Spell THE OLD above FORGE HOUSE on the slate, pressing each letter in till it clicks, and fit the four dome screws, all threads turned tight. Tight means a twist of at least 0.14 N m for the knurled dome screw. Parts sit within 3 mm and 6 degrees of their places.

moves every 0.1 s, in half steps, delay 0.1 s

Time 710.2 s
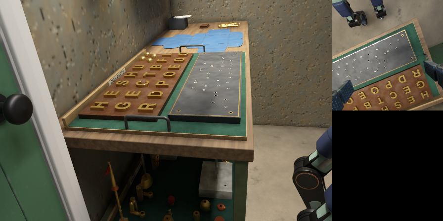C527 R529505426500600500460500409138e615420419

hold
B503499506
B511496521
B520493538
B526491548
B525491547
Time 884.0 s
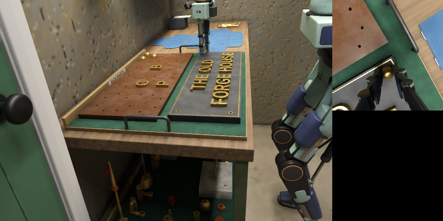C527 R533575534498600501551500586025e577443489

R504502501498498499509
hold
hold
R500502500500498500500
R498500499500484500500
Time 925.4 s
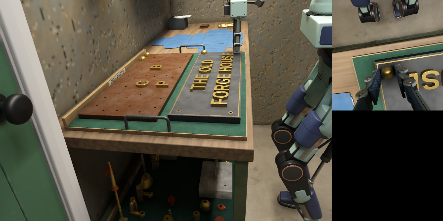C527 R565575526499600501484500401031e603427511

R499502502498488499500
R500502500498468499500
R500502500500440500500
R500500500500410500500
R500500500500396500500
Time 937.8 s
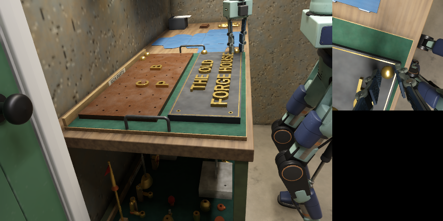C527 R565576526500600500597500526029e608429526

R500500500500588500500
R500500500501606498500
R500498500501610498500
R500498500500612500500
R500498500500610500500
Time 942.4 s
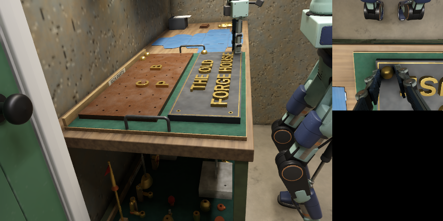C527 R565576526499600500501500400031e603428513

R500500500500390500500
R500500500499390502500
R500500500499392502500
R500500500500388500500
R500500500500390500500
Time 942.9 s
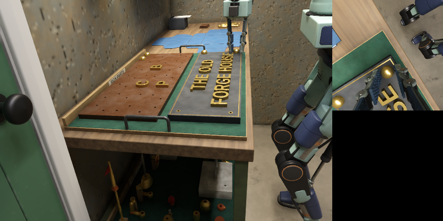C527 R565576526499600500584500446031e606428520

R500500500499402502500
R502500501499424502500
R500502500500466500485
R500502500500514500500
R500500500500558500500
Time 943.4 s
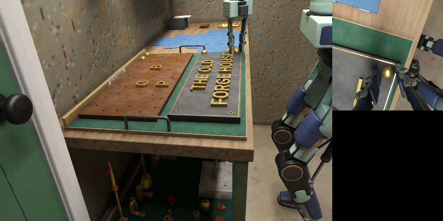C527 R565576526500600500596500528029e608429526

R500500500500590500500
R500500500500606500500
R500500500501610498500
R500500500501610498500
R500500500500612500500
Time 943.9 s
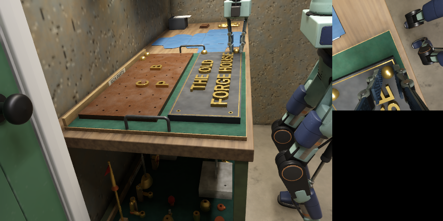C527 R565576526499600500592501460025e605428520

R500500500499610497500
R500498500499610497500
R500498500500598500500
R501498498500574500500
R501498498498534499510
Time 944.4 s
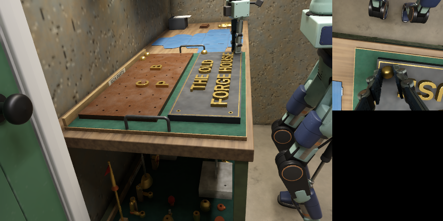C527 R565576526499600500513500401025e603428513

R501498498498488499506
R500498500500444500500
R499500502500410500500
R500502500500392500500
R502500501500388500500
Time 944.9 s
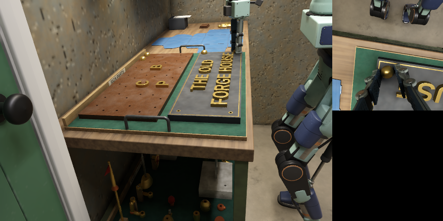C527 R565576526500600500526500404031e603428514

R502500501499390502500
R500500500499388502500
R500500500500390500500
R498500499500392500500
R500500500499402502500
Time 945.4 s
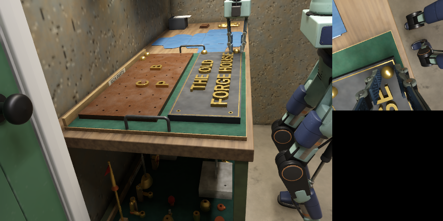C527 R565576526500600500597500474031e606429521

R500500500499428502500
R500500500500466500485
R500502500500514500500
R501500498500556500500
R501500498500588500500
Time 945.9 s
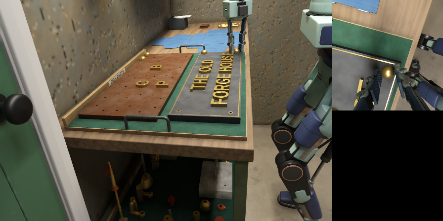C527 R565576526500600500597501526029e608429525

R500500500501606498500
R500500500501612498500
R500500500500610500500
R500500500500610500500
R500500500501608498500
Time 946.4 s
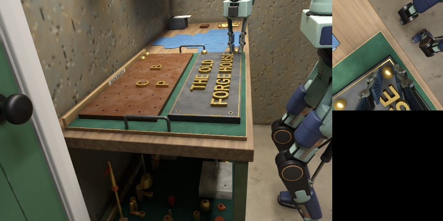C527 R565576526499600500581501441025e605428518

R500500500499608497500
R500500500498598499500
R501500498500576500500
R501500498500536500510
R501500498498488499506
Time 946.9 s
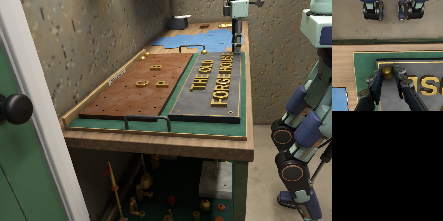C527 R565576526499600500493500400025e602428512

R500500500498442499500
R499500502500410500500
R500500500500394500500
R501500498500390500500
R500500500499388502500
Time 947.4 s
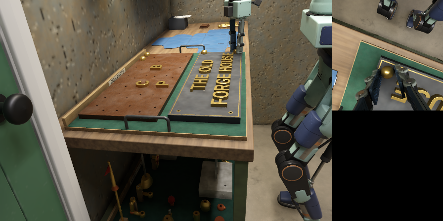C527 R565576526500600500546500411031e604428516

R500500500499390502500
R500500500499390502500
R500500500500392500500
R500500500502404501500
R500500500500424500500
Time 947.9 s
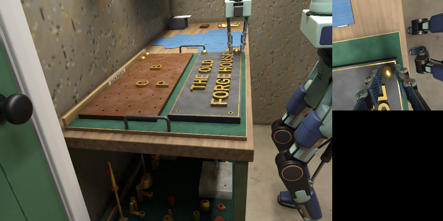C527 R565576526500600500600500495031e607429523

R500500500500466500485
R499500502499514502500
R500500500500558500500
R500500500500590500500
R500500500500606500500
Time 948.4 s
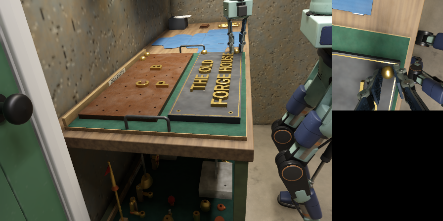C527 R565576526499600500599501516026e607429524

R500500500500610500500
R501500498500610500500
R500500500499610497500
R500500500498610499500
R500500500500610500500
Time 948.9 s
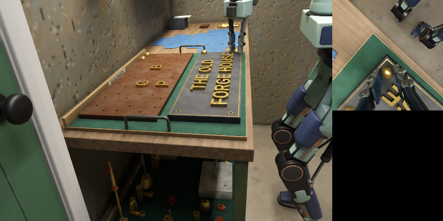C527 R565576526499600500560500420025e604428517

R500500500501594498500
R501500498498574499500
R501500498500546500500
R501500498500520500500
hold
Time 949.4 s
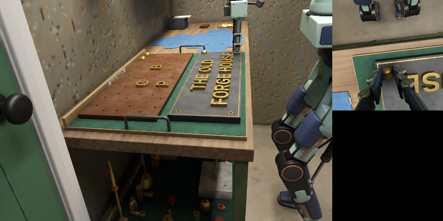C527 R565576526499600500489500401025e602428511

hold
R501500498498500499510
R501500498498500499506
hold
hold
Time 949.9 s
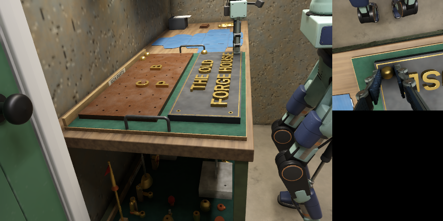C527 R565576526499600500484500401030e602428512

R499500502500490500500
R499500502500476500500
R500500500500458500500
R500500500500438500500
R500500500500424500500
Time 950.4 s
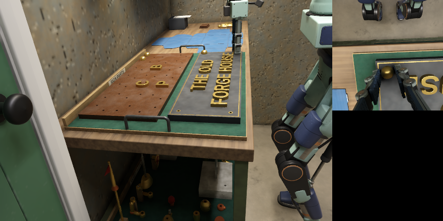C527 R565576526500600500502500400031e602428513

R500500500500418500500
R500500500499430502500
R500500500499448502500
R500500500500478500485
R500500500500518500500
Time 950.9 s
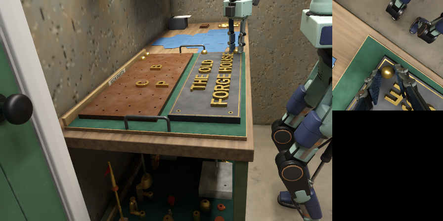C527 R565576526499600499558500419031e604428517

R500500500500544500500
R502500501500552500500
R501500498500540500500
R501500498501520498500
hold
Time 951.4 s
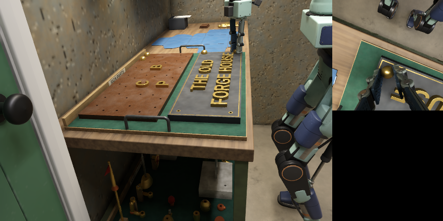C527 R565576526499600500538500408025e604428515

R501500498500502500500
hold
hold
R501500498500516500500
R501500498500534500500
R502500501500548500500
